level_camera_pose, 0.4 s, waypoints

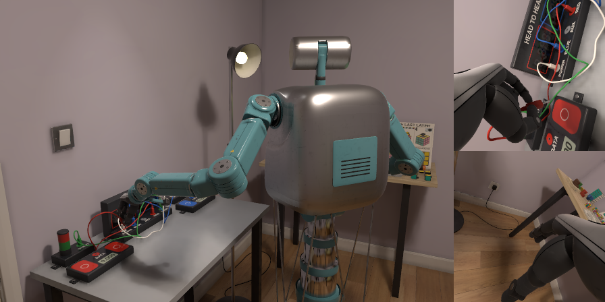R 538 669 1742, 0 100 0, -38 0 92, 96, tips 15 -12 123, 21 106 124, 4 106 125. L -375 532 1172, -41 91 -7, 52 17 -84, 1, tips 18 -35 107, 19 -57 108, 6 -44 63. Base. Camera 657, 0 23 97, 100 1 0
R634667686500600500462500592096t500500500i500500500m500500500 L406633543459591493552517416001t500500500i500500500m500500500 B500500500

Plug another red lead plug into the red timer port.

L391637533439578483539510408001t503476483i505523482
